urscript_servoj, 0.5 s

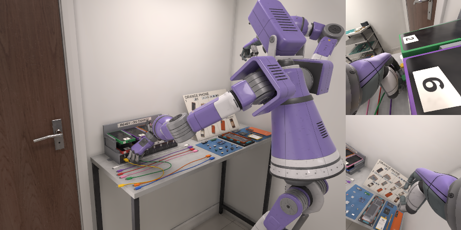R joints 17 126 27 114 112 -67 39, 398 -274 1332, 0 0 -100, 100 0 0, 11, tips 17 28 106, 17 66 108, 6 43 74, -10 40 66. L joints 62 42 -62 72 21 -87 138, 548 402 860, 35 5 -94, 17 -98 1, 0, tips 10 -39 104, 19 -56 107, 7 -43 68, -10 -40 60. Torso joints 504. Base. Camera -479 1000 1428, 74 -61 -27, -63 -77 1
servoj([0.3013, 2.2005, 0.4715, 1.9973, 1.9624, -1.1663, 0.6776]) # right
rq_move(224) # right
set_thumb([0.017, 0.028, 0.106]) # right
set_index([0.017, 0.066, 0.108]) # right
set_middle([0.006, 0.043, 0.074]) # right
set_ring([-0.010, 0.040, 0.066]) # right
servoj([1.0793, 0.7311, -1.0771, 1.2516, 0.3703, -1.5135, 2.4069]) # left
rq_move(255) # left
set_thumb([0.010, -0.039, 0.104]) # left
set_index([0.019, -0.056, 0.107]) # left
set_middle([0.007, -0.043, 0.068]) # left
set_ring([-0.010, -0.040, 0.060]) # left
set_torso([0.504])
set_base([0.000, 0.000, 0.0000])

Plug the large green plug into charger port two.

servoj([0.3003, 2.2024, 0.4727, 1.9969, 1.9631, -1.1659, 0.6784]) # right
servoj([1.0776, 0.7930, -1.1246, 1.3284, 0.3875, -1.4523, 2.3735]) # left
rq_move(212) # left
set_thumb([0.018, -0.025, 0.108]) # left
set_index([0.017, -0.068, 0.107]) # left
set_middle([0.007, -0.043, 0.073]) # left
set_ring([-0.010, -0.040, 0.065]) # left
set_base([0.000, 0.000, -0.0008])
